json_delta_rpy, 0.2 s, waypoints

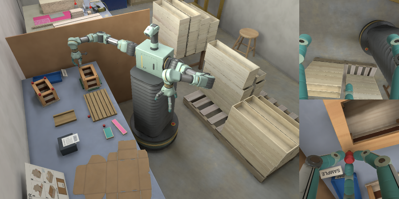R 313 -658 161, 0 0 -100, 97 23 0, 19, tips 0 -18 147, 15 9 147, -14 8 147. L 381 353 320, 0 0 -100, 24 -97 0, 142, tips 0 82 147, 71 -41 147, -71 -41 147. Base. Camera 1334 869 1444, -57 -40 -72, -57 82 0

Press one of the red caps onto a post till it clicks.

{"right": {"position": {"x": 0.2, "y": -0.3, "z": -0.4}, "rotation": {"roll": 0.2, "pitch": -0.3, "yaw": -0.1}, "grip": 0.11, "thumb": {"thumb_x": 0.0, "thumb_y": 0.8, "thumb_z": -0.1}, "index": {"index_x": -2.1, "index_y": -0.2, "index_z": -0.6}, "middle": {"middle_x": 1.5, "middle_y": 0.4, "middle_z": -0.2}}, "left": {"position": {"x": -0.1, "y": -0.3, "z": 0.2}}, "base": {"forward": 0.2, "left": 0.1, "turn_left": 0.0}}
